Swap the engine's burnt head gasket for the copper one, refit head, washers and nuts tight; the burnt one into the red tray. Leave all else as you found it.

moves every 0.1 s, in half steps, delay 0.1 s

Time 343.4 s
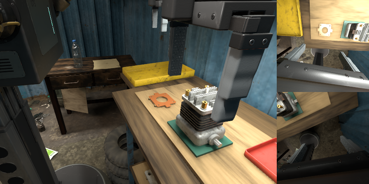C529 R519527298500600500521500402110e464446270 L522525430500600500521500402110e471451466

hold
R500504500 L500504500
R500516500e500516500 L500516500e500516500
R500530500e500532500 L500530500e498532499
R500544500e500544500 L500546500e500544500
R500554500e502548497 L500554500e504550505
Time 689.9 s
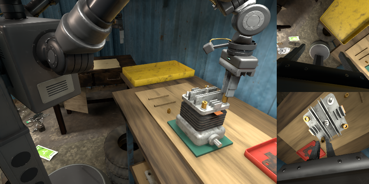C529 R572565364500600500491500600019e518470338 L464553507500600500580500439110e402479501

R497498501500388500500e500504496
R497498501500388500500e499502497
R500500500500388500500e500498500
R500500500500388500500e499498502
R500500500500388500500e501502498
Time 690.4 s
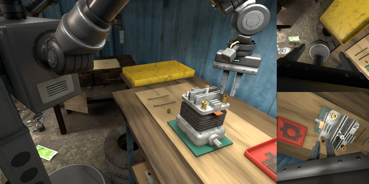C529 R572565364500600500411500546019e518469338 L464553507500600500580500439110e402479500

R500500500500386500500e500500500
R500500500500388500500e501502498
R498498499500388500500
R500498500500388500500
R499502502500394500500
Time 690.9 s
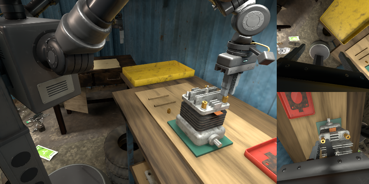C529 R572565364500600500414500450019e517469338 L464553507500600500580500439110e402479500

R499518502500432500500
R500530500500472500500
R501526498
hold
hold
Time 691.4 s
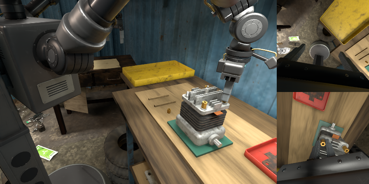C529 R572570364500600500441500419019e518469341 L464553507500600500580500439110e402479500

R497498501500500500481
hold
hold
hold
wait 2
R500500500500546500500
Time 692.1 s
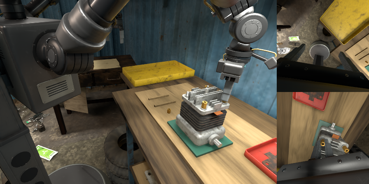C529 R572570364500600500441500419013e518469341 L464553507500600500580500439110e402479500

R500500500500590500500
R500500500500610500500
R500500500500610500500
R500500500500612500500
R500500500500612500500
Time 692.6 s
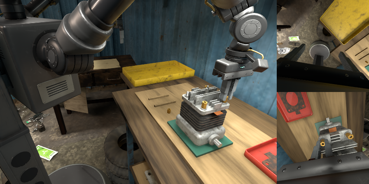C529 R572570364500600500403500477013e520472337 L464553507500600500580500439110e402479500

R500500500500614500500
R500500500500614500500
R500500500501614498500
R500500500501612498500
R500500500500612500500
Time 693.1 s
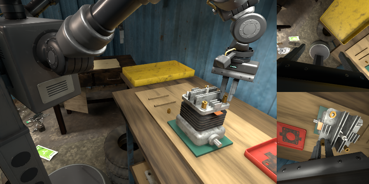C529 R572570364500600500429500570013e522478331 L464553507500600500580500439110e402479500

R500500500500612500500
R500500500500612500500
R500500500500612500500
R500500500500612500500e504510493
R500500500500614500500
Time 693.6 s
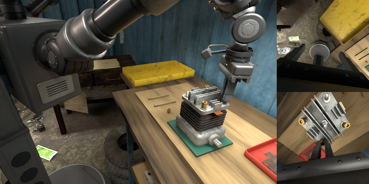C529 R572570364500600500521500598013e524483327 L464553507500600500580500439110e402479500

R500500500500614500500e500500500
R500500500500612500500e499498502
R500500500500612500500
R500500500500612500500e500498500
R501500498500614500500
